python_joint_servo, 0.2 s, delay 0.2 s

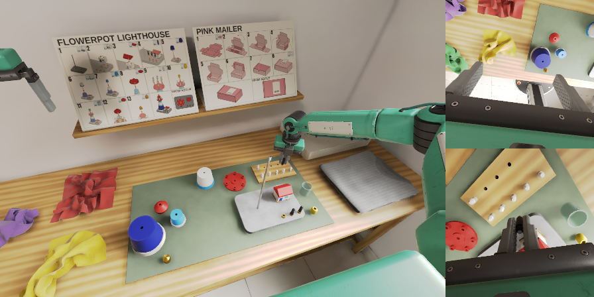R joints 87 53 -115 81 -88 62 57, 631 -429 917, 1 0 -100, -50 -86 0, 11. L joints 121 48 -106 86 110 -98 37, 626 328 1306, 0 0 -100, 0 -100 0, 110. Torso joints 758. Base. Head -15 44. Camera 136 -21 1553, 70 -18 -69, -26 -97 0
right.servo_j([1.519, 0.931, -2.007, 1.407, -1.529, 1.086, 1.001])
right.gripper.move(0.011)
left.servo_j([2.105, 0.832, -1.855, 1.503, 1.915, -1.713, 0.645])
left.gripper.move(0.110)
torso.move(0.758)
base.move(0.000, 0.000, 0.000)
head.move(-0.259, 0.763)

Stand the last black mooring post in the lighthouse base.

right.servo_j([1.612, 1.103, -2.086, 1.847, -1.691, 1.103, 1.293])
right.gripper.move(0.000)
left.servo_j([2.106, 0.829, -1.854, 1.498, 1.915, -1.715, 0.643])
torso.move(0.756)
